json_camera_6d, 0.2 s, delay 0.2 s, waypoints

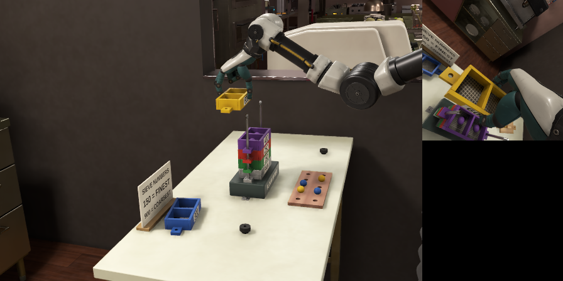R 72 -137 1421, 9 90 43, -95 -5 32, 66, tips 15 4 125, 24 86 125, 7 86 125, -10 43 56, -22 42 51. Base. Camera 1375, -5 -95 -31
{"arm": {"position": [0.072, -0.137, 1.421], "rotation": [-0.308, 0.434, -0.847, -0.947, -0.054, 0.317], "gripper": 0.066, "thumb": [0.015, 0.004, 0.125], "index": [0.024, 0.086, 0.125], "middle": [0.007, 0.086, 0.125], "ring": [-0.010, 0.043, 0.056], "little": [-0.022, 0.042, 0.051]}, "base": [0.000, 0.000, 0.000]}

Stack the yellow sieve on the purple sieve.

{"arm": {"position": [0.131, -0.145, 1.467], "rotation": [-0.320, 0.432, -0.843, -0.943, -0.057, 0.329], "gripper": 0.052, "thumb": [0.017, 0.038, 0.121], "index": [0.023, 0.068, 0.124], "middle": [0.006, 0.069, 0.122], "ring": [-0.011, 0.044, 0.055], "little": [-0.022, 0.042, 0.051]}, "base": [0.000, 0.000, 0.000]}
